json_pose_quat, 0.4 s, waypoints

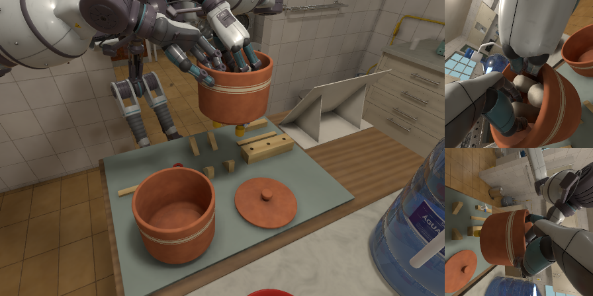R 797 -157 408, 66 30 -69, -36 93 6, 2, tips 23 49 152, 30 72 153, 6 72 157. L 760 -25 378, 3 37 -93, -100 9 0, 39, tips 22 -29 153, 32 -87 154, 6 -91 155. Base. Camera 1239 -500 656, -58 50 -64, 64 76 2
{"right": {"position": [0.797, -0.157, 0.408], "rotation": [0.383, -0.160, 0.905, 0.098], "gripper": 0.002, "thumb": [0.023, 0.049, 0.152], "index": [0.030, 0.072, 0.153], "middle": [0.006, 0.072, 0.157]}, "left": {"position": [0.760, -0.025, 0.378], "rotation": [0.138, -0.661, 0.727, 0.127], "gripper": 0.039, "thumb": [0.022, -0.029, 0.153], "index": [0.032, -0.087, 0.154], "middle": [0.006, -0.091, 0.155]}, "base": [0.000, 0.000, 0.000]}

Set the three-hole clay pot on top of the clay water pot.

{"right": {"position": [0.794, -0.159, 0.412], "rotation": [0.386, -0.158, 0.903, 0.100], "gripper": 0.000, "thumb": [0.026, 0.075, 0.140], "index": [0.030, 0.058, 0.147], "middle": [0.007, 0.054, 0.148]}, "left": {"position": [0.758, -0.023, 0.382], "rotation": [0.139, -0.663, 0.724, 0.131], "gripper": 0.024, "thumb": [0.023, -0.059, 0.144], "index": [0.030, -0.069, 0.149], "middle": [0.006, -0.077, 0.151]}, "base": [0.008, 0.005, -0.023]}
